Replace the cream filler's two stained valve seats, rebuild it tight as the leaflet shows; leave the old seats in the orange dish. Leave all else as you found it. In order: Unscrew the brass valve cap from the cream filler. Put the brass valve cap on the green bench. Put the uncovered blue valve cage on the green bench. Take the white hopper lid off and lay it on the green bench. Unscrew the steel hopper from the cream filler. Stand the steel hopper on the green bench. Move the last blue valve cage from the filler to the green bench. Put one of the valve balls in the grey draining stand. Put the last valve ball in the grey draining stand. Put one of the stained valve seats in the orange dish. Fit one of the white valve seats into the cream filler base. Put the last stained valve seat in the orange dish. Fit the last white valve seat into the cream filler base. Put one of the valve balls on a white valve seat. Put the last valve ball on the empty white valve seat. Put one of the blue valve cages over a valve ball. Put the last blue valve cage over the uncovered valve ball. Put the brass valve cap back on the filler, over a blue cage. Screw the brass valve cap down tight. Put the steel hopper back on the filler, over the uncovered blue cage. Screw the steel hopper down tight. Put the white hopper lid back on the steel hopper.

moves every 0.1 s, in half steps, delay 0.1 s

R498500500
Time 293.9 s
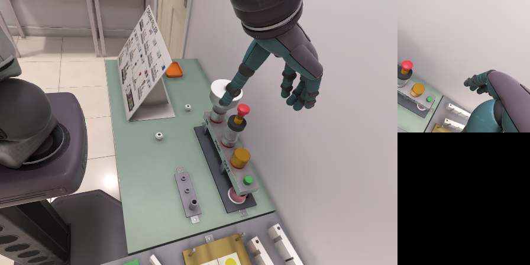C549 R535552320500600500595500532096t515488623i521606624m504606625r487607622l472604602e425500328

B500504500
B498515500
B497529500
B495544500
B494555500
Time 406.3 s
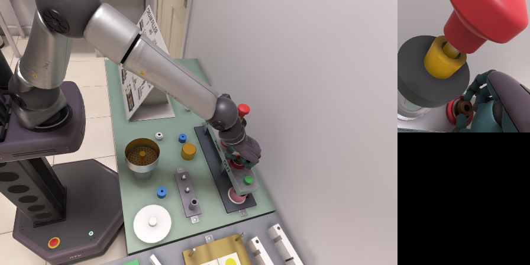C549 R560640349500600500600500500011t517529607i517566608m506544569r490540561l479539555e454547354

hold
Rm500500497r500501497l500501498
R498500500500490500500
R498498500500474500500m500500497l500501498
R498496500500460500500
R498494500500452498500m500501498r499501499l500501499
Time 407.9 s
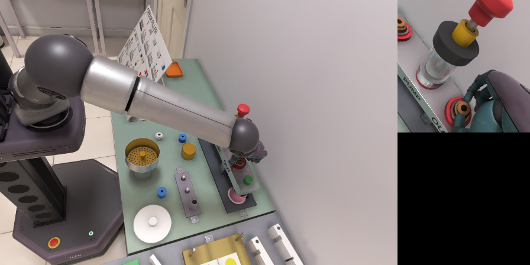C549 R560638349500600500572500570012t519528608i517565608m506545563r490543556l478542550e458563328

R500492498500456498500t499511494i502489495
R500492498500472500500t500499500i500500501
Rt500497500i500502500
Rt500495501i500505500
R498500502500498500500t499495500i499505499
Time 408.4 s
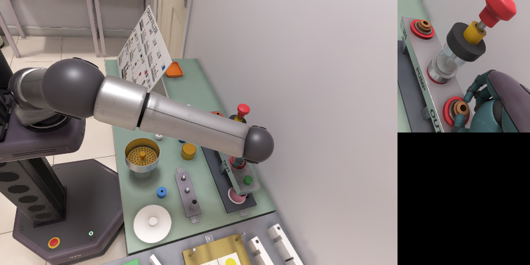C549 R560637348500600500554500584013t519527608i517566609m506545563r490543556l478542550e462569327

R498500502t499497499m500499505r500498503l500499501
Rt499499498m500498507r500498506l501498505
Rt499500499m500499509r500499505l500498504
Rt499500499r500499503l501498506
Rm500500504r500500502
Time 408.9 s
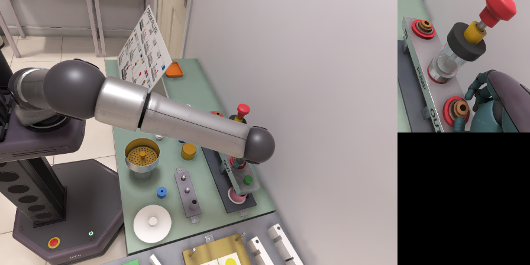C549 R560637348500600500554500584018t518523607i517570608m507543571r490541561l478540555e462569326

Rt499502499i500498499m500500503r500499505l501500504
R498484502t499503499i500497499r500500504
R498464500500502500500t500507498i501494498m500500499r500500501l500501500
R483438495500512500500t500502499i500498499m500501500r500500501l500500501
R462416486500528500500t500499501i500501501
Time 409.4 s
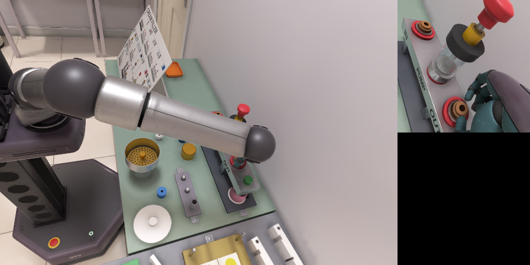C549 R560635348500600500554500584012t517528605i518566607m507543573r490540565l479540559e461567327

R431410478500542500500t500497501m500500501
R405416473500550500500
R390432489500552500500i500501500
R383450516500552500500
R388470552500554500500
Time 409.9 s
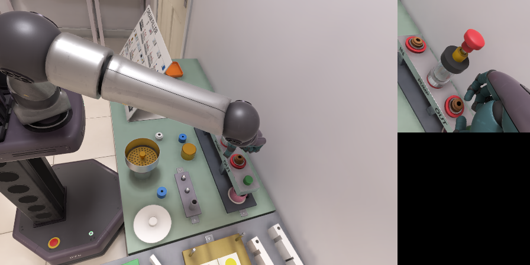C549 R546620345501600500575500566015t517526606i517568608m507543574r490540566l479539560e439548333

R402488583500554502500
R420504607500554502500
R438516620500554502500
R455524628500554500500
R470530631500554500500
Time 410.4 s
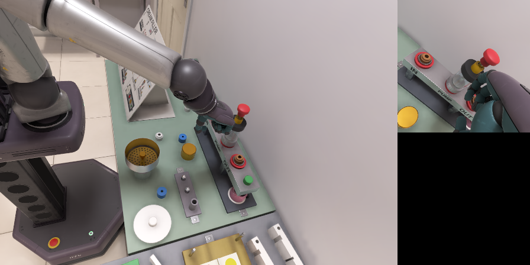C549 R530618362500600500593500536015t517525606i517569608m507543574r490540566l479539560e423534356

R493532629500552498500
R515534621502550498500
R542538610502550498500
R569542595502552498500
R584550580500552498500
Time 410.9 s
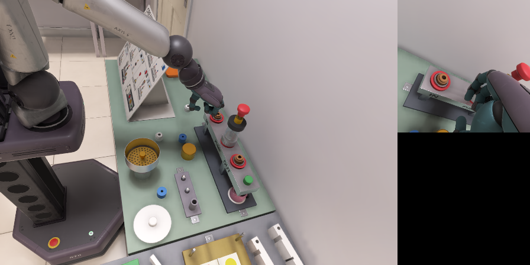C549 R531625385499600500600501503015t517525606i517569608m507543574r490540566l479539560e428533368

R582560559498548498500e610536550
R566566539498540498500
R539564520
R517552507500514498500
hold
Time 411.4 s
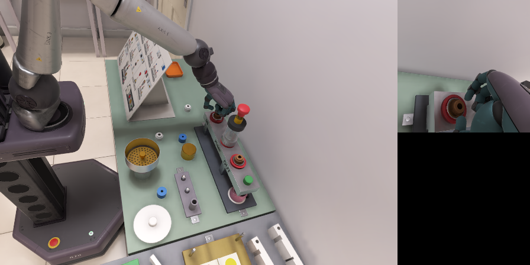C549 R544637394499600500597500476015t517525606i517569608m507543574r490540566l479539560e445539376

R500516500t500505500i500495500
hold
Ri500501500
Rt500499500i500499500
R498502500500498500500t501506497i502492496m500500499r500500499l500500499
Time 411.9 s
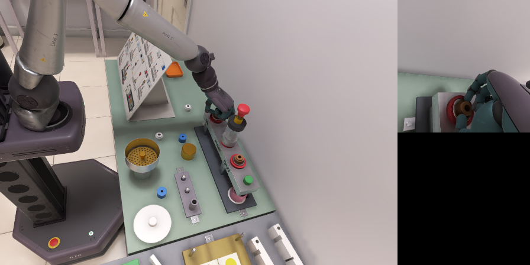C549 R544640394500600500597500475012t517528607i517567608m507543574r490540566l479539560e446540376

R498500500t502514493i503483492m500500497r500500497l500500497
Rt502519491i504480489l501500497
Rt502521489i504478488m500500497r500500497
Rm500500497r500500497l501501498
Rt502521489m500500497l501500498
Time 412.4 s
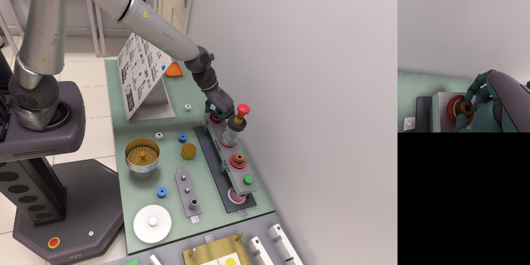C549 R544640394500600500597500475012t518528606i518567608m507543571r490540563l479539557e446540376

Rm500500497r500500497l500500498
Rm500500497r500500497l500500498
hold
R498500500500492500500m500500497r500501497l500501498
R498498500500478500500
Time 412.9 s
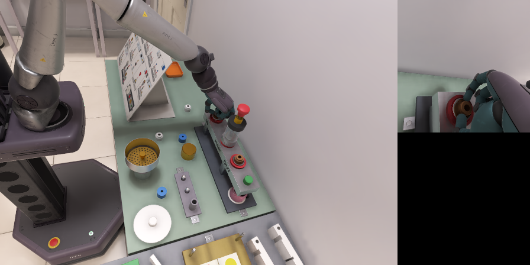C549 R544640394500600500597500475012t517528607i519566608m507544566r490540559l479540554e446540376

R498496500500462500500
R498494500500452500500m500501498r499501499l500501498
R500492500500448500500
R498490500500446500500
R498490498500446498500t503521488r500502499
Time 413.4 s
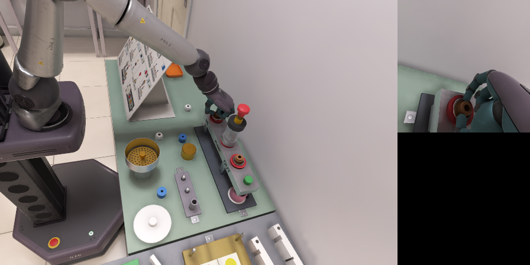C549 R544640394499600500600501500012t517529607i519566608m507544563r490541556l478541551e446540367

R498490498500446498500
R499488496502446498500
R498488498502446500500
R498486498502446500500e519546390
R499488496500446498500
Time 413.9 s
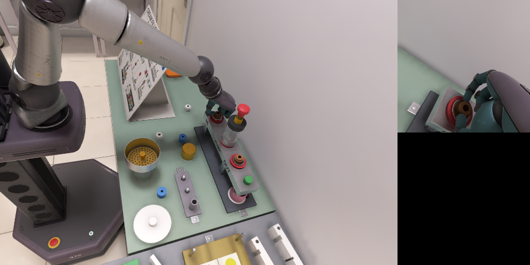C549 R544639394500600500594501535011t518529607i519566608m507545563r490543556l478541551e449545350

R501488496500446498500
R501490496500446498500
R501492496502452500500t501513494i501488494
R501492496502466500500t499502499i500499500
R501494496t499498499i500502500
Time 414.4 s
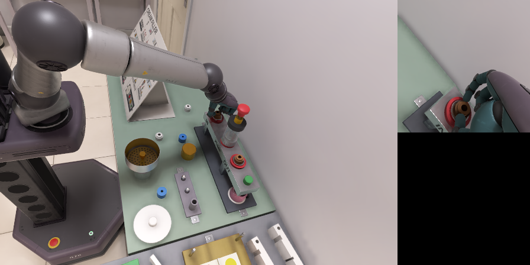C549 R544638394500600500576500565012t519528608i519565608m507545563r490543556l478541551e453556333

Rt499496500i500505500
Rt499495501
Rt499496500i499504500m500499504r500498504l500499503
Ri498501499m500498507r500499504
Rm500499509r500498507l501498506
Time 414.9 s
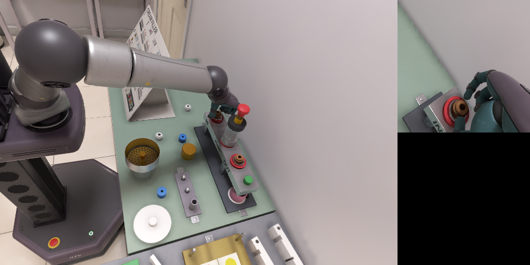C549 R545637394500600500573500569018t517524608i519570608m507544565r490542558l478541552e454557332

Rt500500499l501499503
Rm500501504r500500504l500500502
Rm500501502r500500502l500500502
R498490502m500500502r500500502
R498470502
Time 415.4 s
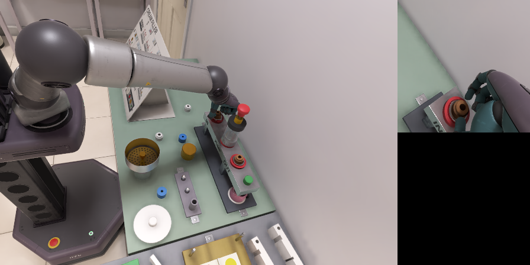C549 R545637394500600500573500569018t517524606i517570607m507544573r490541564l478539557e454557332

R498450502r500500502l500500502
R498440500
R498444500
R498462500l501500501
Rr500499500
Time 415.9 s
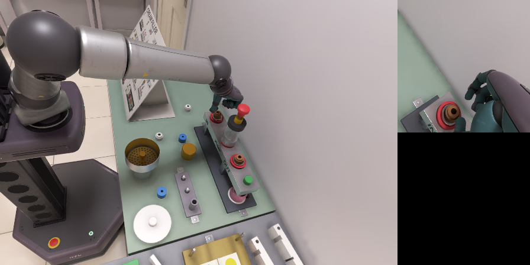C549 R545628394500600500573500569018t517524606i517570607m507543574r490541566l478539559e451554333

hold
hold
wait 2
Rt500498503i499503505m499500503
Rt500490512i500513514m499504520
Rt500477517i503526517m498522540
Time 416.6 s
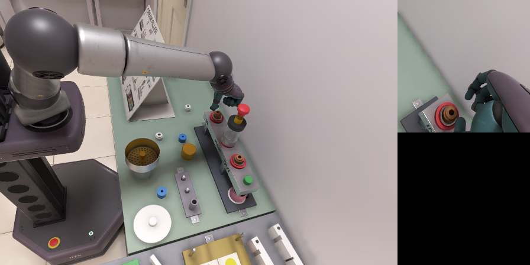C549 R545627394500600500573500569020t517523608i517572611m506543576r490540566l479539560e451554333

Rt499469513i505527511m499547546
R498498500t501475506i505519504m500551531
Rt498485500i504507500m502543511
Ri503505499m502524501
Rm501511499
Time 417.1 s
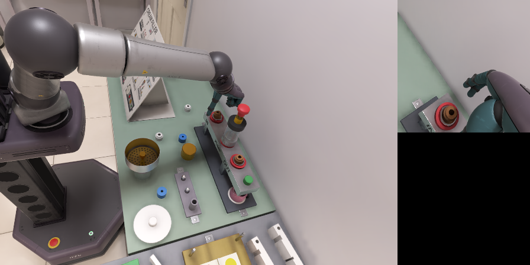C549 R545627394500600500573500569096t517489623i522603625m506599626r490540566l479539560e451554333

R496498497t499504501i501497500m500494499
R489494492500502500500t500511501i500485501m500488500
R478490486500506500500t500516501i500485501m500488500
R469484480500510500500t500513500i500488500m500487500
R464480477500512500500t499511500i500488500m500488500
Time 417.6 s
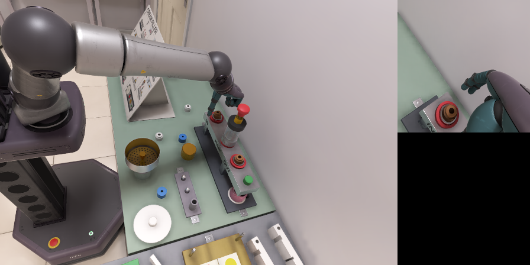C549 R543627393500600500574500567076t516501625i523591625m506593625r490540566l479539560e448552333

R476472485500512500500t499513500i500488500m500488500
R490472500500512500500t500505500i500499500m500499500
R508486514500512500500t501513499i500497499m500496499r500501498l500500498
R519506520500514500500t500503500i500497500m500495500r500501500l500499500
R520524522500514500500t500503500m500495500
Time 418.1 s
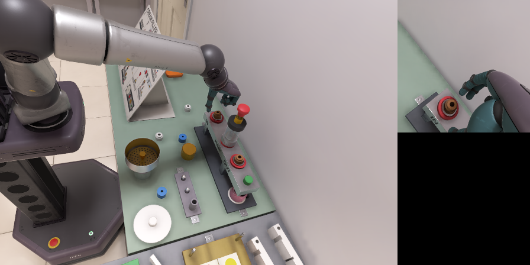C549 R541623392500600500579500561051t515516624i523581625m506582625r490540565l479539559e444548336

R519536518500514500500t500501500i500498500m500499500r500500501l500500501
R513544515500512498500t501514498i500494499m500495499r500500498l500501498
R507550507t500504500i500498500m500498500r500499500l500501500
R501550504t500497500i500501500m500499500
R500548502500502500500t499500501i500497501m500497501r500500501e519512498
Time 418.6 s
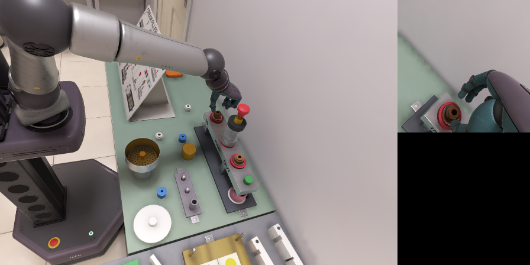C549 R544630395500600500584500555036t516524624i523575625m506576625r490540565l479539559e448549340

R498534500t500509500i500489500m500489500e515510497
Rt500511500m500489500e509508496
R498506500t500511500i500487500m500488500
Rt500499500m500492500
Rt501508498i499497499m500498499r500500499l500500499
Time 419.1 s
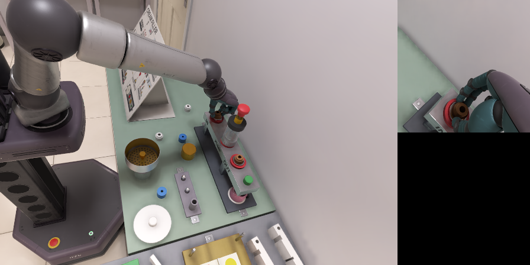C549 R544635395500600500584500554022t515528625i524564626m506565626r490540566l479540560e450550339

Rt502520493i498494497m500494496r500500497l500500497
Rt503529488i498491495m500491494l501500497
Rt503527490i499490496r500500497
Rt503527490i498486495m499487495r500500497l501501498
Rt503526491l500500498
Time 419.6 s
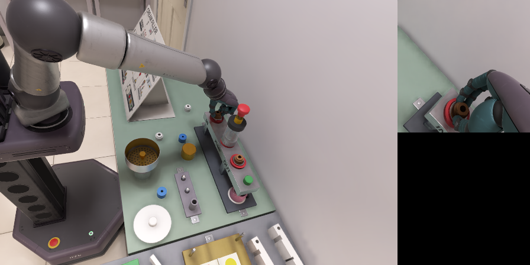C549 R544636395500600500584500554019t515530623i524564625m506565624r490540563l479540557e450550339

Rr500500497l500500498
R500498500500514500500r500500497l500500498
R500498500500530500500
R500496500498546500500t503527490r500501497l500501498
R502496498498552498500
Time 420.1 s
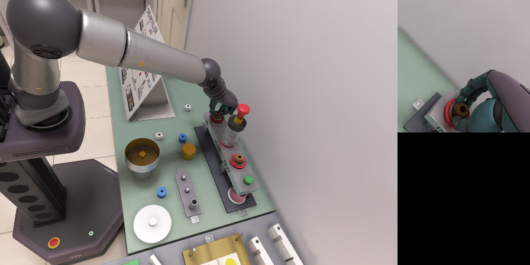C549 R544636395499600500588500548019t515530624i523564625m505565625r490540559l479540553e449547345

R502494498498556498500
R500492498500556498500i499487496r499501499l500501498
R500488498500556498500
R500486498500558498500
R500484498500558498500r500502499
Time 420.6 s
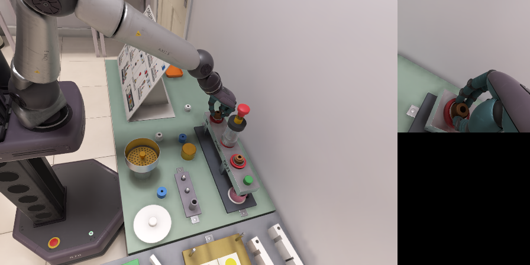C549 R544636395499600500599501514019t515530624i524563625m505565625r490542556l478542551e445540363

R500480498500558498500
R500478498500556498500e494494552
R500474498498554498500
R500480498500542500500
hold
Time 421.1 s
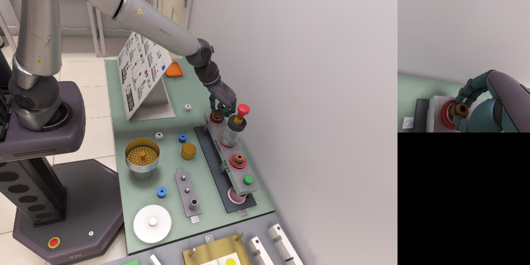C549 R544632395500600500597500477019t515530624i525564625m505565625r490543556l478542551e443538374

R498496498500512500500
hold
hold
hold
hold
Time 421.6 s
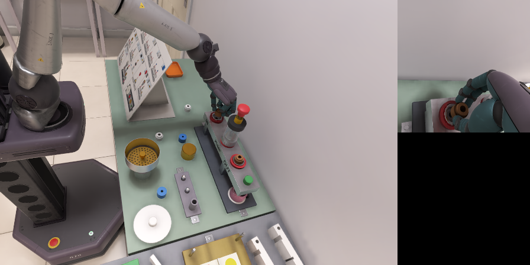C549 R545632395500600500595500469019t515530624i525564625m505565625r490543556l478542551e443538375

R498494500e502494500
R498482500e502484500
R498466500i497486495e502468500
R498450500e500454500
R498436498e498444500
R498428498e496440499
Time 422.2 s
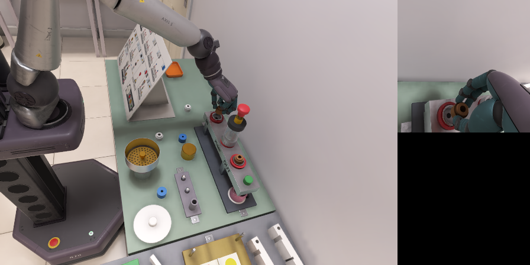C549 R545627395500600500595500469019t515530624i524564625m505565625r490543556l478542551e443532375

R498430498e498440500
R498434500e500440500
R498438500e502440500
R498440500e502440500
R498440498e502440500
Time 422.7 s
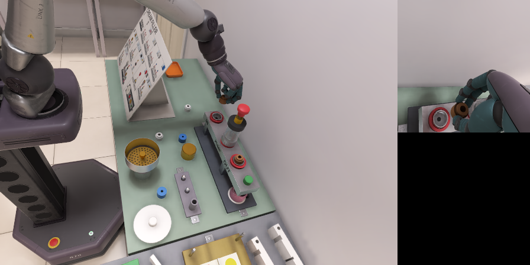C549 R545614395500600500595500469019t515530624i524564625m505565625r490543556l478542551e442521374

R498438498e502440500
R498438498e502440500
R498438500e502440500
R498438500e502440500
R498440500e502440500
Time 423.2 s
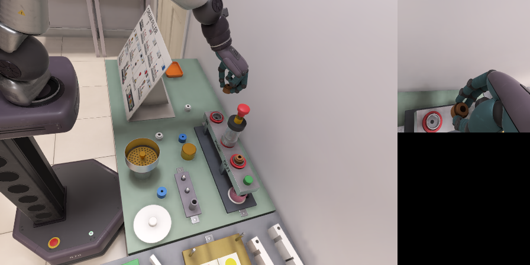C549 R545602395500600500595500469019t515530624i524564625m505565625r490543556l478542551e442509374

R498440498e502440500
R498448498e506442501
R498460498e506452501
R498476500e506470501
hold
